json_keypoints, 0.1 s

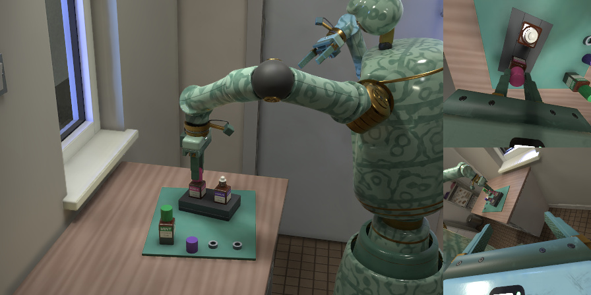R 411 -225 284, 37 78 -51, 71 -59 -39, 110. L 508 394 115, 0 0 -100, -19 98 -1, 28. Base. Camera -186 1610 849, 41 -81 -43, -89 -46 1
{"right": {"points": [366.7, -318.7, 345.2, 365.3, -186.9, 309.9, 457.2, -263.5, 259.1]}, "left": {"points": [507.6, 394.6, 235.3, 503.2, 417.6, 115.2, 512.4, 370.4, 115.4]}, "base": [0.0, 0.0, 0.000]}

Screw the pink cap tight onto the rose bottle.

{"right": {"points": [366.8, -318.4, 345.2, 365.4, -186.6, 309.9, 457.3, -263.3, 259.1]}, "left": {"points": [507.8, 395.2, 234.7, 501.9, 425.8, 114.6, 513.9, 363.8, 114.8]}, "base": [0.1, 0.0, 0.000]}
